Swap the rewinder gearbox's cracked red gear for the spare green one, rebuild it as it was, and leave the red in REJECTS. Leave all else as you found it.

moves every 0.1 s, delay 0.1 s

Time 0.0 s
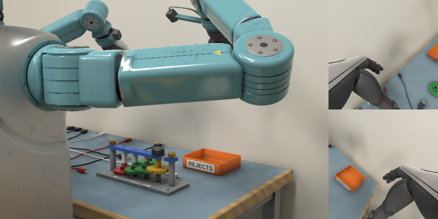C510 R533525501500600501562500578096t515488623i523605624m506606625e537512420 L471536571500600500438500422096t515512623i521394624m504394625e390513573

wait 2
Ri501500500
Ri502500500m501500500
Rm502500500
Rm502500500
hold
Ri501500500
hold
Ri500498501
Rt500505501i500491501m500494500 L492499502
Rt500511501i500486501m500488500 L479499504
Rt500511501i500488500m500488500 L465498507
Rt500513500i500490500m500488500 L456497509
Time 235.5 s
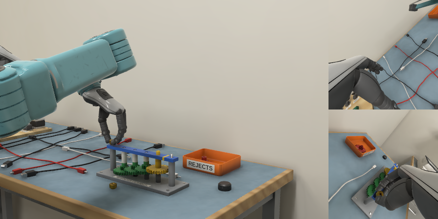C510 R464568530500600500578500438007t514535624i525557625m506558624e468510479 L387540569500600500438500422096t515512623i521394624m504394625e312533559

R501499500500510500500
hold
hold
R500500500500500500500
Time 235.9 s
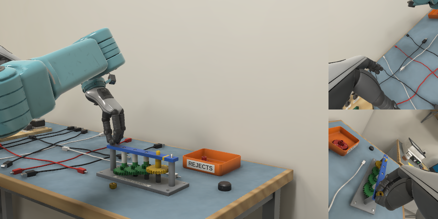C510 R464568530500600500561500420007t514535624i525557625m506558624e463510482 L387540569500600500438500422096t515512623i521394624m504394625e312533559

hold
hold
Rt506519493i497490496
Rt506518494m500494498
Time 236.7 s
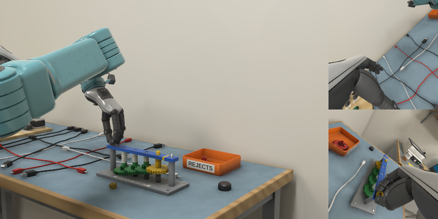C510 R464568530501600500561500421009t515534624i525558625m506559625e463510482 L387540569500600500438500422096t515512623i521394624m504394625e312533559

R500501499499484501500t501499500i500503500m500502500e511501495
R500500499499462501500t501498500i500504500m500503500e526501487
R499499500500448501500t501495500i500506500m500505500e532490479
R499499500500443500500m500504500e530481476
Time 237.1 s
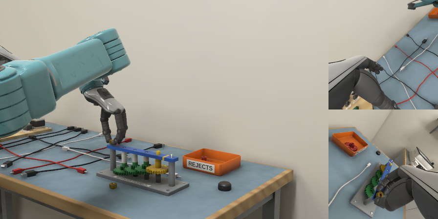C510 R465568530500600500580499440015t515531624i525561625m506562625e468510479 L387541569500600500438500422096t515512623i521394624m504394625e312533559

R499500499500443500500
R499501498500443500500t500499500i499501500
R499500498500443500500
R499500499499443500500
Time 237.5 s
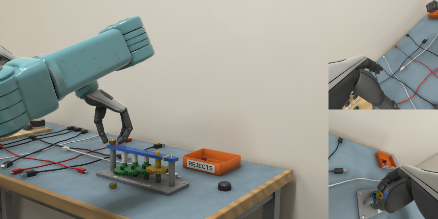C510 R465567530500600500598500518023t515528624i524565625m506566625e482503468 L387541569500600500438500422096t515512623i521394624m504394625e312533559

R499499499499443500500e533503461
R500500499500443500500
R501500499500445500500e526508462
R501500499500448500500
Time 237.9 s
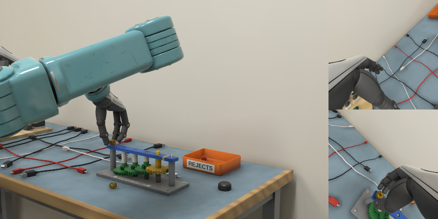C510 R464567530501600500553500585023t515527624i524565625m506566625e496504452 L387541569500600500438500422096t515512623i521394624m504394625e312534559

R501500500500452501500
R501500501500456501500
R501500502500458500500
R501501501500458500500e503527504
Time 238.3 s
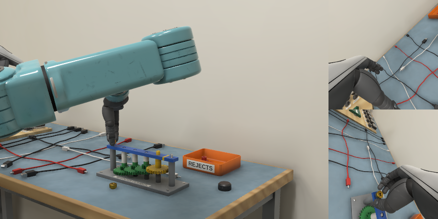C510 R465567529500600500486500599023t515527624i524565625m506566625e502509442 L387540569500600500438500422096t515512623i521394624m504394625e312534559

R501501501500457500500e500539511
R501501500500454499500t500503500i500499500m500498500e494544520
R501501500500449499500t500505500i500496500m500496500
R500501501500445499500t500505500
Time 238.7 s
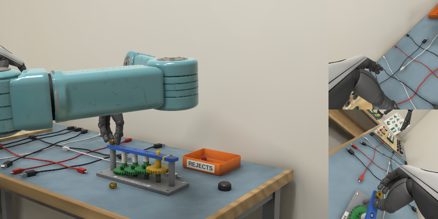C510 R465567530500600500430500572022t515528624i524565625m506566625e502523446 L387541569500600500438500422096t515512623i521394624m504394625e312533559

R500500501500443499500t500505500i500496500m500496500
R499501500500446499500t500504500i500496500m500496500
R500500500500466499500t500504500i500501500m500496500
R500499500500492499500t500500499i500501500m500501500
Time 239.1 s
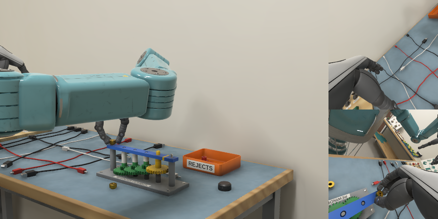C510 R465568530499600500400499501012t515533625i524561625m506561625e490528464 L387540569500600500438500422096t515512623i521394624m504394625e312533559

R501500500500522498500t500508497i499498499m500499499e517498481
R501500500500544499500t501515495i499493498m500495497
R500499499500555500500i499493498m500494497
R500499499500557501500t502514495i499492497m500493497e528493456
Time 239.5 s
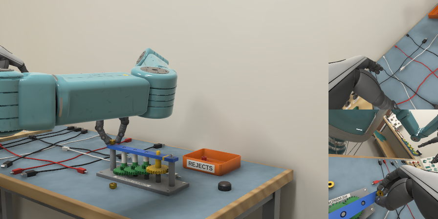C510 R465568530501600500402501522010t515536624i524561625m506560624e494527459 L387541569500600500438500422096t515512623i521394624m504394625e312533559

R499498500501553501500t503515494i498491497
R499498500501549501500t503516494i498491497m499493497
R498498500501546501500
R498499500501546501500
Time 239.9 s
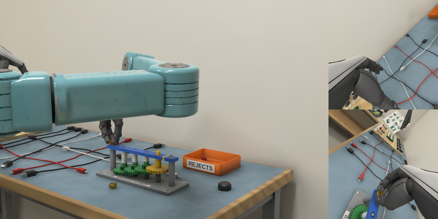C510 R465568529501600499445501584008t515536623i524560625m506559624e503523444 L387540569500600500438500422096t515512623i521394624m504394625e312534559

R498499501500546501500
R499498501500549501500
R499498501500553501500
R499499502501557501500
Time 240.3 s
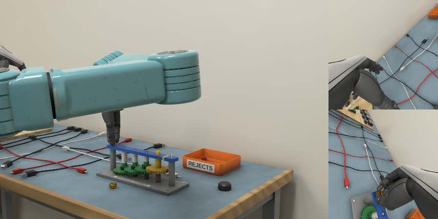C510 R465568529500600499509501600008t515536623i523560625m505559624e502517444 L387540569500600500438500422096t515512623i521394624m504394625e312534559

R500499502500558500500
R500499502500558500500e469495544
R500499502499559500500e465490542
R500499501499559499500e459480540
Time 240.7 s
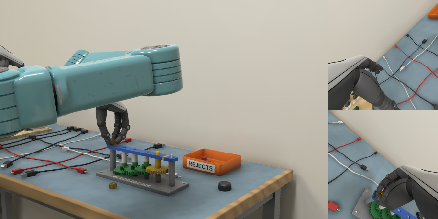C510 R464568529499600500579501562008t514536624i523559625m505558624e494516459 L387540569500600500438500422096t515512623i521394624m504394625e312534559

R501500501499559499500e455471535
R502499501499559499500e454476531
R502499501500559500500
R502499501499559500500
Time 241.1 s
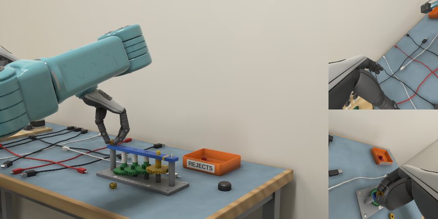C510 R464568530500600500599500483008t514536624i523559625m505558624e476507473 L387541569500600500438500422096t515512623i521394624m504394625e312534559

R502500500499556500500e466509520
R502500499499537500500t505518494m501494498
R501499499500516500500
hold
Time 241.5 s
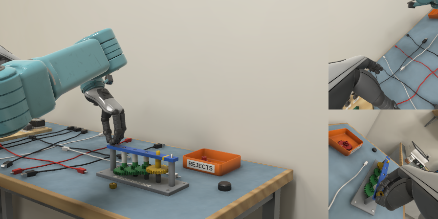C510 R464568530501600501563500423008t514536624i523559624m505559624e464510481 L387540569500600500438500422096t515512623i521394624m504394625e312533559

hold
hold
R500500500500500500500
hold
hold
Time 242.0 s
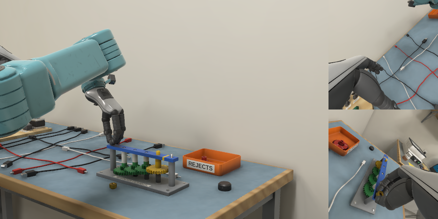C510 R464568530501600501561500421008t514536624i523559624m506559624e464510481 L387541569500600500438500422096t515512623i521394624m504394625e312533559

R501500500
Rt503512496i499495498m500496498
R502500500499499501500t501503500i500499500m500499500
Rt500499500i500501500m500501500
R502500499499498501500t500499500i500502500m500501500
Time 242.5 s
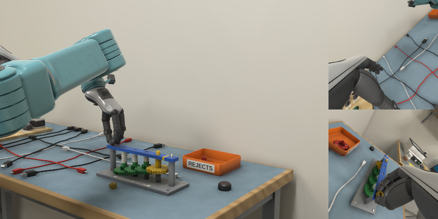C510 R464568530501600501562500421010t514534624i524560625m506559625e464510481 L387540569500600500438500422096t515512623i521394624m504394625e312533559

R501500499499491501500t500499500i500502500m500502500
R499500499498471501500t501499499i500503500m500502499e517501492
R499499500499453500500t501497499i500503500m500504499
R499500500500444500500i500501500m500503500e530485478
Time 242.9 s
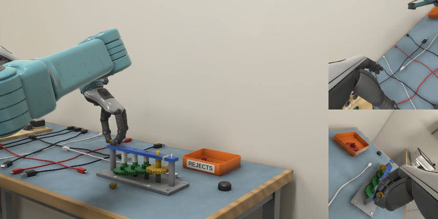C510 R465568530500600500581500441015t515532624i524562625m506562624e467510480 L387541569500600500438500422096t515512623i521394624m504394625e312533559

R499499499500443500500
R498500498499443500500
R499501498499443500500t500499500i500501500
R500500499500443500500t500499501i500502501m500501501
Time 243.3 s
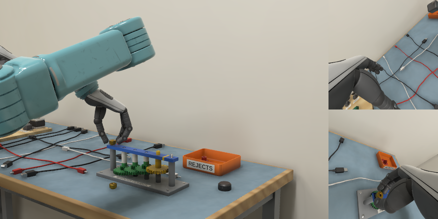C510 R465568530500600500598500520019t515529624i524563625m506565625e480504469 L387541569500600500438500422096t515512623i521394624m504394625e312533559

R499500499500443500500e535500460
R499500499500443500500i500502500
R500500499500444500500t501499500i500501500e529507459
R501500499500447500500
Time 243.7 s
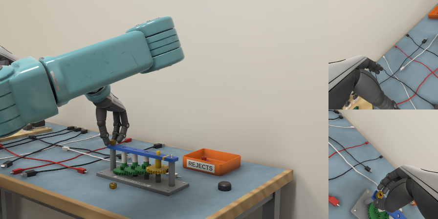C510 R464568530500600500552500585022t515528625i524565625m506566626e494504454 L387541569500600500438500422096t515512623i521394624m504394625e312533559

R501500500500450500500
R501500501500454500500
R501500501500457501500
R501500501500458500500
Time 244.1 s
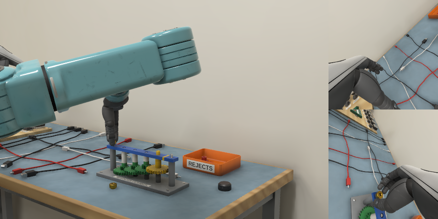C510 R465567530500600500484500599023t515528624i524566625m506566626e502509442 L387540569500600500438500422096t515512623i521394624m504394625e312534559

R501500501500457499500e502534506
R501501501500455499500t500501500i500499500m500499500e497545516
R501502500499452500500t500505500i500495500m500494500
R501502500499447500500
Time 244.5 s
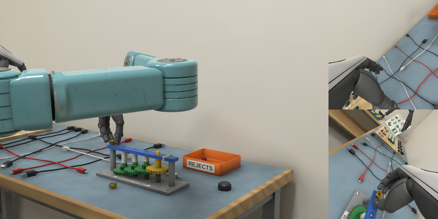C510 R465568530500600500429500570022t515528624i524565625m506565626e502522445 L387541569500600500438500422096t515512623i521394624m504394625e312533559

R500500501500443499500t500505500i500495500m500494500
R499500500501442499500t500504500i500499500m500499500
R500500500500457499500t500504500
Rt500501499i500498499m500498499
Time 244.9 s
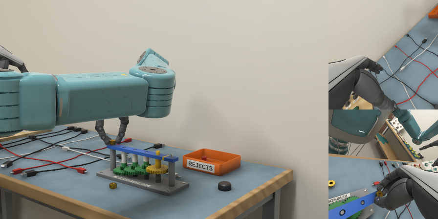C510 R465568530499600500400499499013t516533625i524561626m506560626e491527462 L387541569500600500438500422096t515512623i521394624m504394625e312534559

R501500500500511499500t500508498i499495499m500494498
R501500499500537499500t501515494i499492497m499491496e528502467
R501500499500553500500t501519493i498490497m499491496
R501500499501558500500
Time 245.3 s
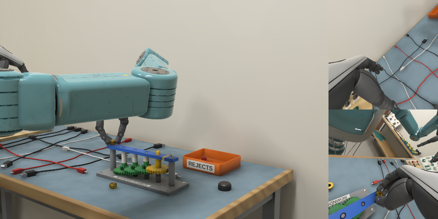C510 R465568530500600499403501524008t515535624i524559625m506558625e492527461 L387540569500600500438500422096t515512623i521394624m504394625e312533559

R500499499501555501500t502517494m500491496e524489459
R500499500501550501500
R500499500501547501500
R499499500501546500500
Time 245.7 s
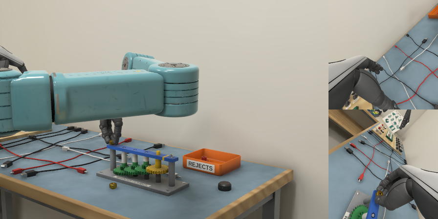C510 R465568530500600499446501584008t515535624i524559625m506557625e502524445 L387541569500600500438500422096t515512623i521394624m504394625e312533559

R499499500501546501500
R499499500500548501500
R499499500500552501500
R499499500500555501500
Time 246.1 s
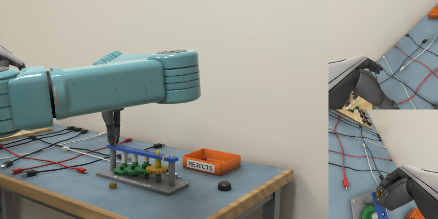C510 R465568529500600499511501599008t515535624i523559625m506557625e503518443 L387541569500600500438500422096t515512623i521394624m504394625e312533559

R499499501500557500500
R499499501500558500500
R499499501500558500500e467495543
R500500501500558500500e462485541
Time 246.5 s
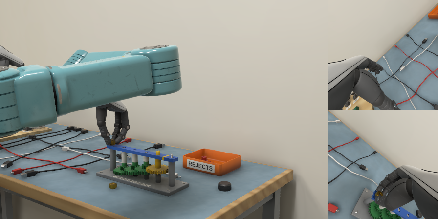C510 R465568530499600500580500560008t515535624i523558625m506557625e495516457 L387540569500600500438500422096t515512623i521394624m504394625e312533559

R500500501499558500500e457473537
R500500501499559500500e453471533
R501500501500559500500
R501500501500559500500
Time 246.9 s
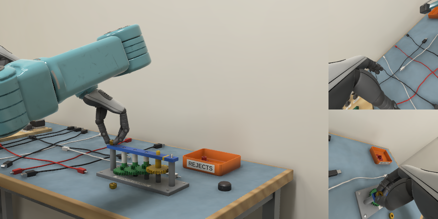C510 R464568530500600500598500481008t515535624i523558625m506557625e478507472 L387540569500600500438500422096t515512623i521394624m504394625e312533559

R502501500499558501500e466510522
R501500500499546501500t504518494e469500517
R501499500500524500500
hold
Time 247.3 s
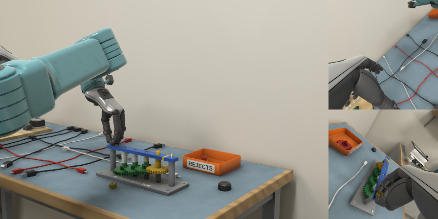C510 R464568530500600500562500422008t514535624i523558625m506557625e465510481 L387541569500600500438500422096t515512623i521394624m504394625e312533559

R501500500
hold
R500500500500500500500
hold
hold
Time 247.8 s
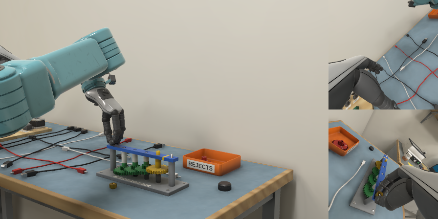C510 R464568530501600500561500421008t515534624i523558625m506557625e464510481 L387540569500600500438500422096t515512623i521394624m504394625e312533559

hold
R501500500499499501500t504516494i499493497m500494497
Rt502507498i500497499m500497499
R501500500500498501500t500499500i500501500m500501500
R501500500500494501500m500501500
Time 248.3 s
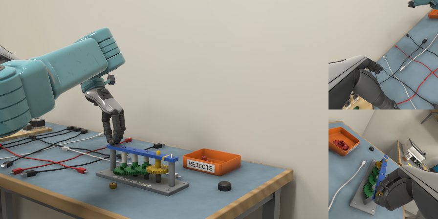C510 R464568530501600500562499421008t515534624i524558625m506557625e464510481 L387540569500600500438500422096t515512623i521394624m504394625e312533559

R501500500499477501500t500499500i499502500m500502500e516503493
R500500501499458501500t500499500i500503500m500502500
R500500501500448501500t500496500i500505500m500505500e528485480
R499499500500447500500t500495499i500505500m500507499e526478477
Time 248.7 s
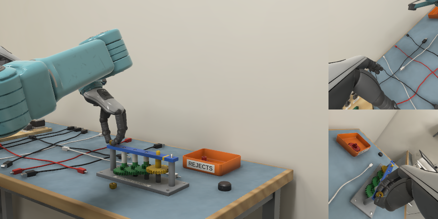C510 R465568530500600500583500445014t515531624i523560625m506560625e469509478 L387541569500600500438500422096t515512623i521394624m504394625e312534559

R498500498500447500500t500496500i500504500m500505500
R499501498500447500500t500499500
R500500499500447500500
R499499499499447500500
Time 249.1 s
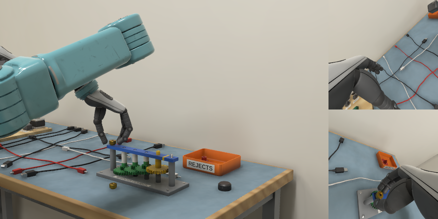C510 R465568530500600500598500518024t515527624i523565625m506566625e481502468 L387541569500600500438500422096t515512623i521394624m504394625e312533559

R499499499499446500500
R500500499500446500500e531505460
R501501499500447500500
R501500499500448500500
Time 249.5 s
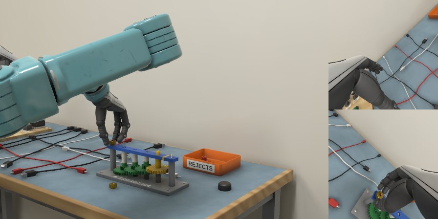C510 R464568530500600500557500582023t515528624i523565625m506566625e495503453 L387541569500600500438500422096t515512623i521394624m504394625e312534559

R501500500500452501500e515511476
R501500501500457501500
R501501501500459500500
R501501501500459500500
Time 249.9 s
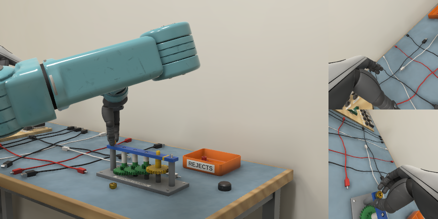C510 R465568529500600500491500600023t515528624i523565625m506566625e501507442 L387540569500600500438500422096t515512623i521394624m504394625e312533559

R501500501500459500500t500502500m500498500e503536506
R501500501500455499500t500505500i500496500m500495500e497545517
R501502500500450499500t500505500
R500502500500446499500t500505500m500495500
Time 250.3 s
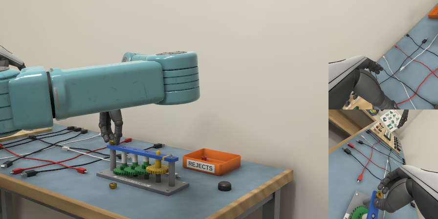C510 R465567530500600500435500576020t515529624i523565625m506564625e502521445 L387540569500600500438500422096t515512623i521394624m504394625e312533559

R500500500500447499500t500504500i500496500m500495500
R500500500500464500500t500504500i500501500m500495500
R500500500t500502499i500499500m500499499
Rt501512495i499495498m500496497
